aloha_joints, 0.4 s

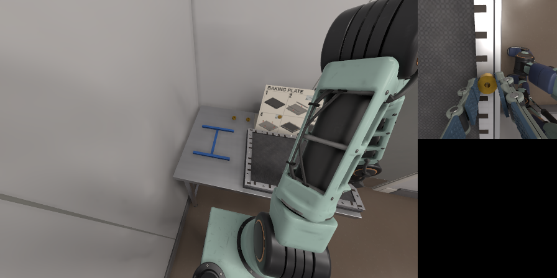R joints -2 34 -51 136 53 33 164, 269 -225 85, 0 0 -100, -97 -24 0, 27. Torso joints 436. Base. Head 12 52. Camera -7 151 715, 60 13 -79, 21 -98 0
[-0.036, 0.586, -0.890, 2.375, 0.923, 0.573, 2.868, 0.20, 0.436, 0.000, 0.000, 0.000, 0.210, 0.908]

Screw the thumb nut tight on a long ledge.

[-0.035, 0.586, -0.890, 2.375, 0.923, 0.574, 2.869, 0.28, 0.436, 0.000, 0.000, 0.000, 0.210, 0.908]
